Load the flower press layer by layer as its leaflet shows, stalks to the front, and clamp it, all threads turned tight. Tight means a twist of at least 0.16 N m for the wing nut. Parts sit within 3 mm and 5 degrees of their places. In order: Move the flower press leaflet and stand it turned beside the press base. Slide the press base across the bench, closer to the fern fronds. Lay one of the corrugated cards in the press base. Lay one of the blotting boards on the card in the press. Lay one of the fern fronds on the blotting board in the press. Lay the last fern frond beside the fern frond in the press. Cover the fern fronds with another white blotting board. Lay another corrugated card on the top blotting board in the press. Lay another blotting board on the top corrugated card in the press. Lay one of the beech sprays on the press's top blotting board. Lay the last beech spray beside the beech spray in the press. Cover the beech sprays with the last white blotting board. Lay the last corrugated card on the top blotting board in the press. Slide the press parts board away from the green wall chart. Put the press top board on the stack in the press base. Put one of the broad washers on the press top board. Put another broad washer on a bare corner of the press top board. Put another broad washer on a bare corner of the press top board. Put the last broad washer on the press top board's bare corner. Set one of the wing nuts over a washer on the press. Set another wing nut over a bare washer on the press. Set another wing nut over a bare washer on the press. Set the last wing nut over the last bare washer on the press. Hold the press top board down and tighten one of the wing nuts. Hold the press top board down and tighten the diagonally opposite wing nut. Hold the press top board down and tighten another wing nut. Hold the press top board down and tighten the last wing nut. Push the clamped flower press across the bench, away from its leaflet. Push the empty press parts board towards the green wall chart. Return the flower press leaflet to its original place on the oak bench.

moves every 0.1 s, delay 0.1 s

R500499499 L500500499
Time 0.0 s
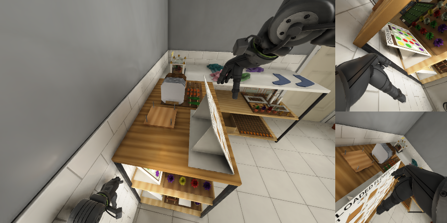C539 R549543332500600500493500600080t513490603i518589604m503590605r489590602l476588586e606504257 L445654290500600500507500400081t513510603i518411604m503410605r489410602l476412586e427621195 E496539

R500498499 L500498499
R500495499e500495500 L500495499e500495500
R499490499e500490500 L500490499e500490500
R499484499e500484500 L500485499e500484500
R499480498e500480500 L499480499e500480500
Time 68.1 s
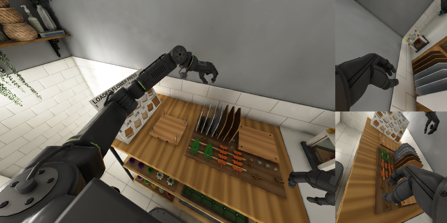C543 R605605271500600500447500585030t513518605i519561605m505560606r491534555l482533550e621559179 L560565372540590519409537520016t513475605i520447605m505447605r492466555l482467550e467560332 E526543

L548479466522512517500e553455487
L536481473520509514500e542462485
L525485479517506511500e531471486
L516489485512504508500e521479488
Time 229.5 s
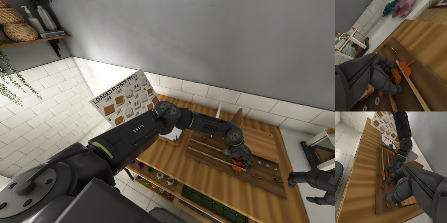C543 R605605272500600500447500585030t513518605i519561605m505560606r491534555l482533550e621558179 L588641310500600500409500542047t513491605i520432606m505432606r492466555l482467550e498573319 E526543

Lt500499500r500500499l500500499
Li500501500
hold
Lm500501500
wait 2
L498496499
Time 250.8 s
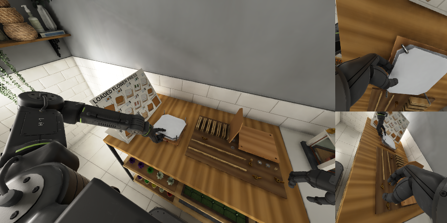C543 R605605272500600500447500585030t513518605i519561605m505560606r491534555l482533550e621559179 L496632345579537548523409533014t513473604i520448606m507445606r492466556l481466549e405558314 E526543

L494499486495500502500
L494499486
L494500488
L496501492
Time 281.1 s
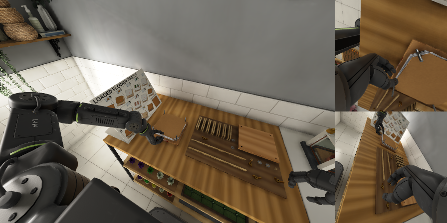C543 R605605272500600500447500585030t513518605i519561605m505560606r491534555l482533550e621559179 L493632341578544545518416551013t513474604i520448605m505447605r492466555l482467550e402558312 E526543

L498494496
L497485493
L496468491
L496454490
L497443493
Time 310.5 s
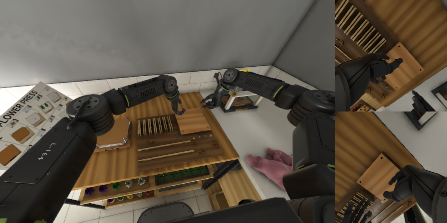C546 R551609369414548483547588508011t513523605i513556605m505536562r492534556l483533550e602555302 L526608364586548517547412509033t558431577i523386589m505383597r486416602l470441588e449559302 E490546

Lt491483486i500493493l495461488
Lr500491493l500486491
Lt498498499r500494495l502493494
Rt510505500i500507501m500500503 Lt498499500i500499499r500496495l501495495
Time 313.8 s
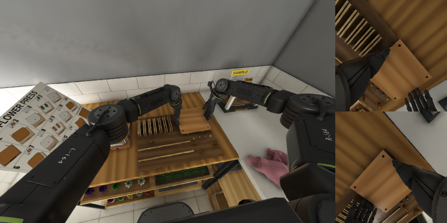C546 R547620368415550484549586509026t546587563i522622579m503630584r485623580l466604570e600558303 L530620365584551517550414510027t547413563i523378579m504370584r485376579l466397572e458566300 E490546

R492461497i500495505 L499461496i501502501r500504505
R482465495r500495505 L488465495i500504503r500505506
R469473493 L475474493i500503503m500504504r500507507e467486503
R455485490m500497503r500494506 L461485490i500504503e454490501
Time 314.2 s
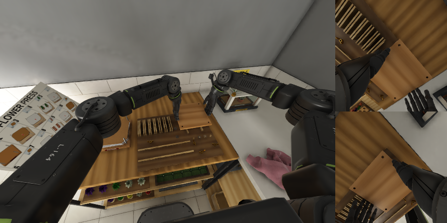C546 R542608367415551484550586510025t546587563i522621580m504629585r485622581l466604570e600554303 L525609364584551517550414510026t547413563i523378578m504370584r485376580l466397572e450560302 E490546

R445492488 L452491488i500503504m500504504e448494498
R441496487i500496504 L448496487500501497500i500503504m499504505e445499493
R440498486500501502500e477497516 L447497487e446500489
R440498486e474496516 L447498487i500504505
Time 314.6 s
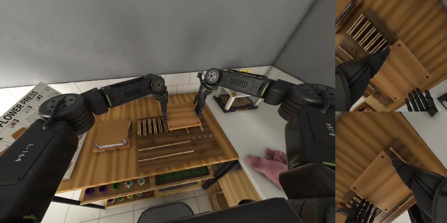C546 R524607363415551484550586510025t546587563i522621580m504629586r485622581l466604570e595552307 L507607360585550517549414510026t547413563i523378579m504371585r485377580l466397572e431557299 E490546

R440498486i501497504 L447498487500501498500
R439498486 L447498487i500504505r500506507
R439498486r501494507 L446498487r500506507
R439498486i500495506 L446499486i500504505r500507507e460500479
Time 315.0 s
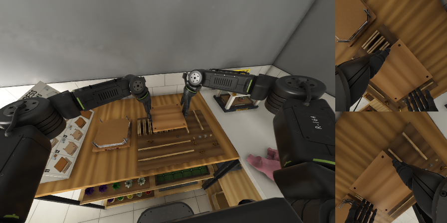C546 R504606359415551484550586509026t546587563i523622580m504629585r485623581l466604570e585550313 L487606356585550517550414509026t547413563i523379579m504371585r485377580l466397572e413557293 E490546

R439498486i500494507m500497504 L446499486i499504506r500507508
R439498486r500493507e460500513 L447498487
R440498487500501503500i500494507e457499512 L447498487i499505506m500504504r500507508
R440499486m500498502e456501510 L448498487i500504505r501507507
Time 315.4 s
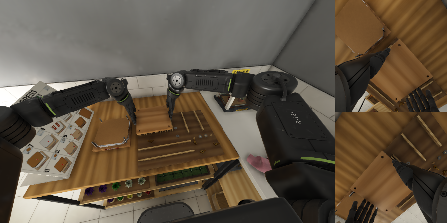C546 R484606355415551484550586509025t546587563i523621581m504629586r485622581l466604570e571550318 L467607352585550516550414510026t547413563i522378580m503371586r485378581l466397572e400556283 E490546

R440499486m500498503r500493507e454504508 L448499487500501498500i500505505r501508507
R439498486i499494506m500498502e450503506 L448498488i500504504r501507507
R439498486 L448499488i500505505
R440498486 L449499487i500505505r501507507
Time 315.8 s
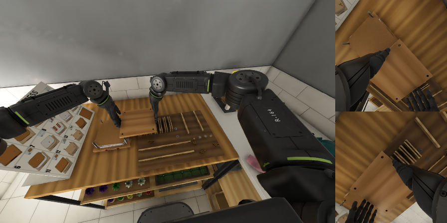C546 R464607351415551485550586509025t546587563i523621581m504629586r485622581l466604570e555550320 L447607348585551516550414509025t547413563i523379580m503372586r485378581l466397572e390557273 E490546

R440498486m500497502 L449499487
R440498486 L449498487i500506506m501503503
R441499486 L450498488e486497478
R447500487m500496504 L456500489e490495484
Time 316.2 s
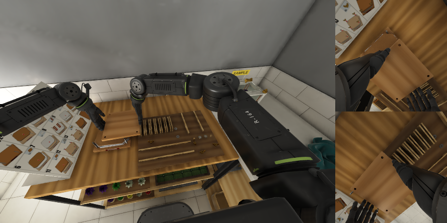C546 R444607347416551484550586509024t546587563i522621581m504628586r485622581l466604570e536552318 L427607343585551516550414510025t547413563i523379581m504372586r485379582l466397572e384557264 E490546

R455502488m500497503r500493508e456518487 L464502491501501498500i499506506m500503503e495497493
R469504491e470520489 L478504494e496502492
R482506494m500497504e481518493 L491505497i499506507r500507507
Rr500494506e492512496 L501503498i499507507m500502503
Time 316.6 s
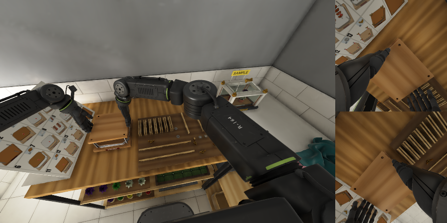C546 R433608345416551485550586509024t546587563i522621581m504628586r485622582l466604570e525557315 L415609341585551515550414509025t547413563i523379581m504372586r485379582l466397572e382556261 E490546

R496501497r500493507 Li499507507
Rm500498503 Li499506507m500502503
Rm500498502 Li499507507m500502502r501507507
R497499497499501503500 Li500507507m500502503
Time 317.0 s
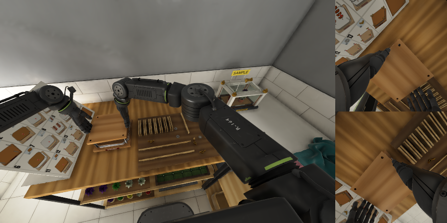C546 R432609345415551485550586509025t546587563i522621581m504629586r485622581l466604570e525558315 L415609341585551515550414509025t547413563i522379581m504372586r485379582l466397572e382556260 E490546

Rm500498502
Ri500494506r501493507 Lm500501501
Lm500502502
R498499497500501503500r501492507 L507499500i499507507m500501500
R498500497 L507500500m500501501r501506507
R499501497500502502500r500492508 L508502501501502498500
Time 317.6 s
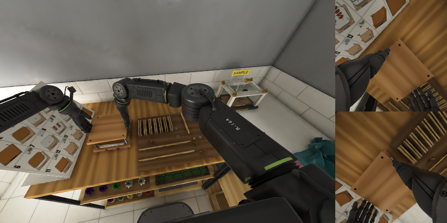C546 R433609345415551486550586508025t546587563i523621581m504629586r485622581l466604570e525558315 L415610341585551515550414509025t547413563i523379581m504372586r485379582l466397572e382556260 E490546

R499502497500503502500r500491508 L509502501i499507508
R499501497 L508501501500502497500r501506506
Rr501491509 L507500500500501497500
Rr501492508 Li499507508r500506506
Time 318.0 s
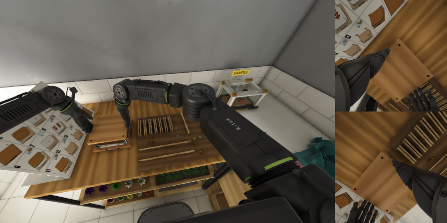C546 R433610345415551488551586508025t546587563i522620581m504628586r485621581l466604570e526558315 L415611341585551513550414508025t547413563i523379581m504371586r485378582l466397572e382557261 E490546

Li499508508r500506507
Rr500491509 Lr500507507
Li499510509r501506506
Rm500499501 Li499508508
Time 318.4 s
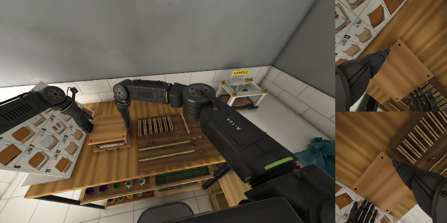C546 R433610345415551488551586508025t546587563i523620581m504628586r485622581l466604570e526558315 L415611341585551513550414508025t547413563i522379581m504371586r485378582l466397572e382557261 E490546

R497499497 L507499500r501506506
R497500497 L507500499
R498502497 L507501499
R498503497e500513498 L507502499
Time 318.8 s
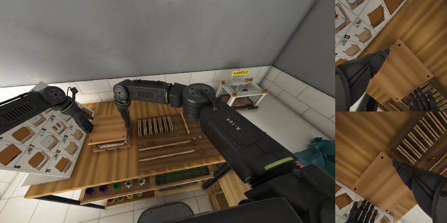C546 R433611345415551488551586508025t546587563i522620581m504629586r485622581l466604570e526559315 L416611341585551513550414508025t547413563i522379581m504371586r485378582l466397572e382557261 E490546

R498505497 L507504500i500509509
R497507497r501491510 L507506499501500498500
R497508498 L506509499
R497510497500500504500r501491509 L506510499i499509509r500507507
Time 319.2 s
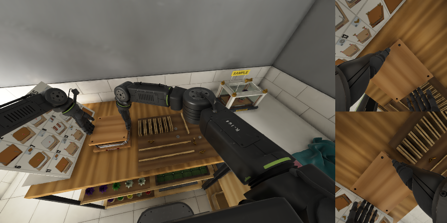C546 R433614345415551488551586508025t546587563i522620581m504629586r485622582l466604570e526562315 L416614341585551513550414508025t547413563i523379581m504371586r485378582l466397572e382558262 E490546

R497510497r501492508 L506509499501500498500
R498509497r501492509 L507508499m500502501
R498507497m500499501 L507507499501500499500
R498506497501501503500r500492508 L507506499
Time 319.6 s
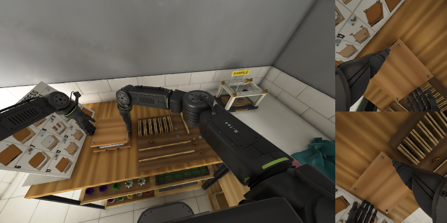C546 R433618345414550488550586508025t546587563i522621581m504629586r485622582l466604570e526565314 L416618341585551513551414507025t547413563i523379581m504372586r485379582l466397572e383559262 E490546

R497504497r500491509 L507503499m500503503
L507501499m500502502
Rr500492508
Lr500506506
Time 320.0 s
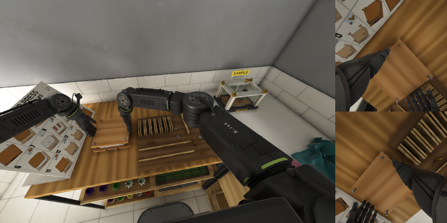C546 R434619345414551489550586509025t546587563i522620581m504629586r485622582l466604570e526565315 L416619341584552513552415507024t547413563i523379581m504373586r485379582l466397572e383560262 E490546

R497499497499500504500
Lm500501502
hold
R496499497500500503500i500495505
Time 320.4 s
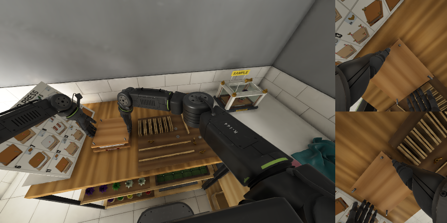C546 R434619345414550488549587508025t546587563i523620581m504628586r485622582l466604570e527566315 L416619341584552513552415507024t547413563i523379581m504372586r485379582l466397572e383560262 E490546

Lm500501501r500505505
Rm500500501r501492507 Li499509509m500500501
R499499498i500495506 L505498499
R502499499 L501498498m500500501
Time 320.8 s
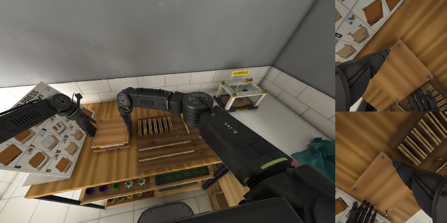C546 R434619345414550488550586509025t546587563i523620581m504629585r485622581l466604570e527566315 L416619341584552513552415507025t547413563i523380581m504371586r485379582l466397572e383560262 E490546

R506497499r500491508 L497497498
R509495499m500501498r500493507 L494495497m500499498
R510487500i500496504r500494506 L494487497
R508476500i500497503 L496476497i499506505m500498498r501502502
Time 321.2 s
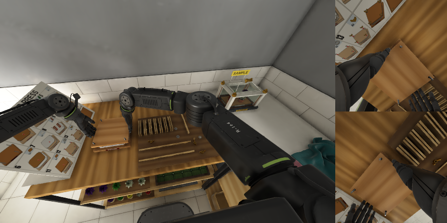C546 R436618345413549488548587508022t546587563i523616586m504628587r485616587l466604570e531565316 L413618340585551513550414507022t547413563i522385587m504372588r485383587l466397572e382560261 E490546

R505469500i500502498m500501498r500498502 L498469498r500496496
R503469499i500504496r500504497e504483502 L499469498i500496497m500498497r500495495e498484500
R503477499i500504496r500507494 L500476499i501493494m500498498e500486501
R502487499i500503496r500506494 L500486499i501494494m500500499e500491502
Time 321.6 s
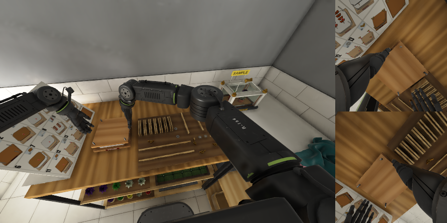C546 R437607345413548489547588508023t546587563i523619584m504627588r485618586l466604570e533559317 L412608340585550514550414507023t547413563i522384587m504370585r485379583l466397572e381555260 E490546

Ri500502497 Lm500501501r500499499e501498502
Li500497496m500501501
Rr500501499
Li500498498
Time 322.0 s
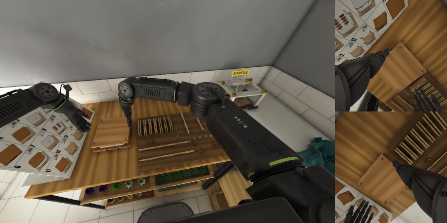C546 R437606345413548488547588508023t546587563i522619584m504627588r485621582l466604570e533559317 L412607340585550514550413507025t547413563i522380582m504371585r485378582l466397572e381554260 E490546

R502499499
L502499499
R503499500 L503499499
R504499500 L504499500
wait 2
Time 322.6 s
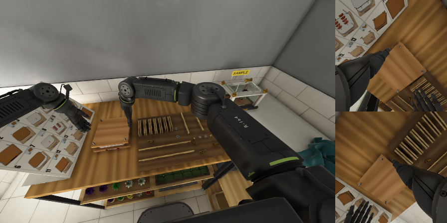C546 R438606345413548488547588508023t546587563i522619584m504627588r485622582l466604570e533559318 L413606340585550514550413507025t547413563i522379581m504371585r485378582l466397572e381554260 E490546

hold
L502495497503503501500
L504490495507507502500
L507481491513513504500
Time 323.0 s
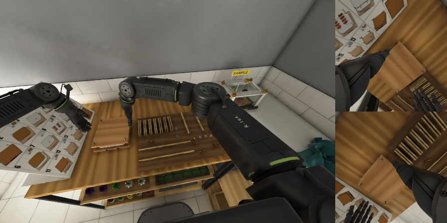C546 R438606345413548488547588508023t546587563i522619584m504627588r485622582l466604570e533559317 L413606340585550513550414504025t547413563i522379581m504371585r485378582l466397572e381554259 E490546

L510474488518518506500
L511469486522521508500
L512466486524523508500
L512465485525524508500
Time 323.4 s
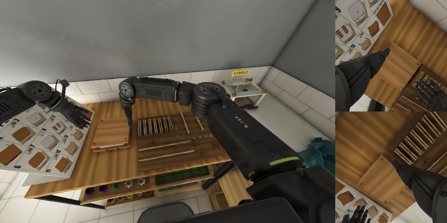C546 R438606345413548488547588508023t546587563i522619584m504627588r485622582l466604570e533559318 L416597336583555506555421473025t547413563i522379581m504371585r485378582l466397572e377552250 E490546

L512465485525525508500
L512466485524525508500
L512467485523525509500
L512471486521526511500
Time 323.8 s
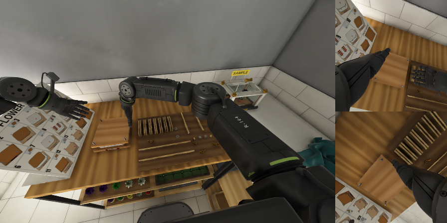C546 R438606345413548488547588508023t546587563i522619583m504627588r485622582l466604570e533559318 L420585331578563499548441435025t547413563i522379581m504371585r485378582l466397572e375551242 E490546

L513475486518526513500e499494492
L512480488515527515500e500494498
L512483488514527517500e501493501
L512485489513527519500
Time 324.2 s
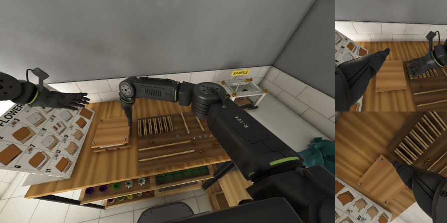C546 R438606346413548488547588508023t546587563i523619583m504627588r485622582l466604570e533559318 L423577326564576491530465411025t547413563i522379581m504371585r485378582l466397572e375549239 E490546

L512486488513527520500
L512487488512527520500
L512487488512527519500
L512487487512527519500
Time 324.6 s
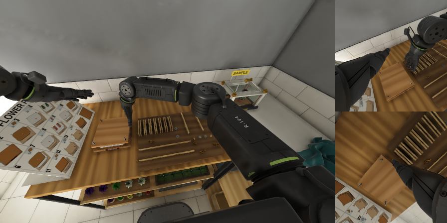C546 R438606346413548488547588508023t546587563i523619583m504627588r485622582l466604570e533559318 L426573322539591487504485401025t547413563i522379581m504371585r485378582l466397572e375547240 E490546

L512487487513527519500
L512488487512526519500
L511489488511524518500
L509491490509518514500
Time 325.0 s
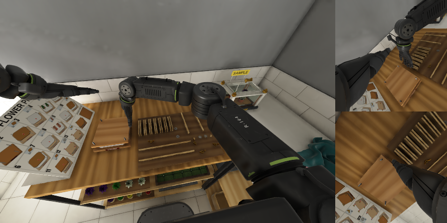C546 R438606346413548488547588508024t546587563i523620583m504627588r485622582l466604570e533559318 L429569318512599494473497404025t547413563i522379581m504371585r485378582l466397572e375545240 E490546

L507493493506513509500
L504496496503507505500
L503498498
hold
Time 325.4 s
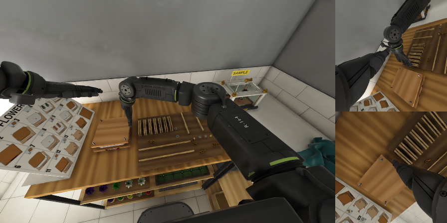C546 R438606346413548488547588508024t546587563i523620583m504627588r485622582l466604570e533559318 L431567316500600500459500409025t547413563i522379581m504371585r485378582l466397572e375545240 E490546

hold
hold
B500503500
B500511500
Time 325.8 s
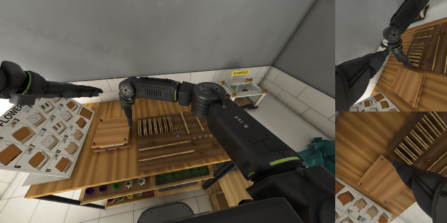C546 R438606345413548488547588508024t546587563i523620582m504628588r485622582l466604570e533559318 L431567316500600500459500409025t547413563i522379581m504371585r485378582l466397572e375545240 E490546

B500523500
R497500498m500502497 B499534500
B499543500
Ri500501498 B499550500
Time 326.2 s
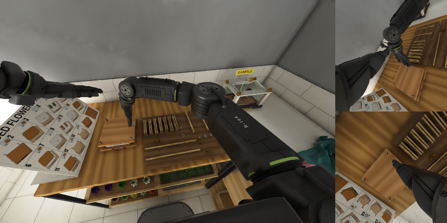C546 R437606345413548488547588508024t546587563i523620582m504627588r485622582l466604570e532559317 L431567316500600500459500409025t547413563i522379581m504371585r485378582l466397572e374545240 E490546

B500554500
Rm500502497 B500553500
B499550500
L503499499 B499545500
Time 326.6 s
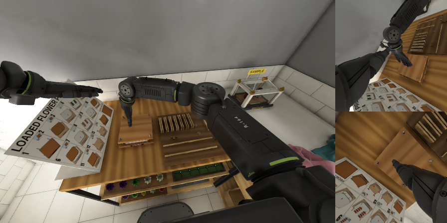C546 R438606345413548488547588508023t546587563i522619583m504627588r485622582l466604570e534559318 L431567316501600500459500409025t547413563i522379581m504371585r485378582l466397572e376545240 E490546

B500537500
B500527500
B500515500
hold
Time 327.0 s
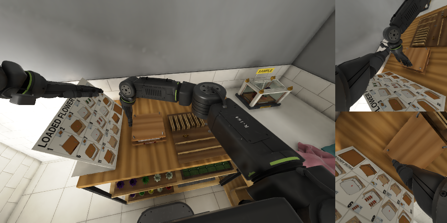C546 R439606346413548488548588508023t546587563i522619583m504627588r485622582l466604570e535559318 L432567316501600500459500409025t547413563i522379581m504371585r485378582l466397572e377545241 E490546

hold
hold
hold
hold
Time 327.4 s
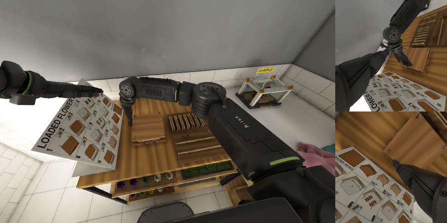C546 R437606345413548488547588508023t546587563i522619583m504627588r485622582l466604570e533559318 L431567316500600500459500409025t547413563i522379581m504371585r485378582l466397572e374545240 E490546

L499500499
hold
R503499499
hold
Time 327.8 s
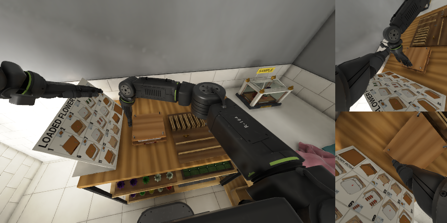C546 R438606345413548488547588508023t546587563i522619583m504627588r485622582l466604570e533559318 L431567316500600500459500409025t547413563i522379581m504371585r485378582l466397572e375545240 E490546

hold
hold
hold
Rt502499500i499498501m500501499
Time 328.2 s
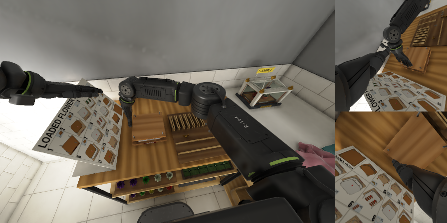C546 R438606345413548488547588508023t546587563i522619583m504627588r485622582l466604570e533559318 L431567316500600500459500409025t547413563i522379581m504371585r485378582l466397572e375545240 E490546

Rt515486508i497493507m500483512r500494506
Rt519463523i494483514m499446517r501466519l502484513
Rt503438536i492477515m501418493r504427508l509449514
Rt468424535i494479512m502430462r506421472l515432491
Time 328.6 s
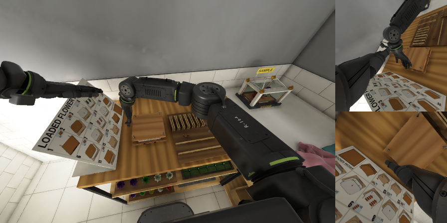C546 R438606345413548488547588508019t564555583i516601598m506573605r486586601l469585585e533559318 L431567316500600500459500409025t547413563i522379581m504371585r485378582l466397572e375545240 E490546

Rt450435520i497488506m499463460r505448456l513447467
Rm500491479l510478466
Rt479481497i499499500m501498494l505497485
Rt492493498m500500496r500500496l502500495
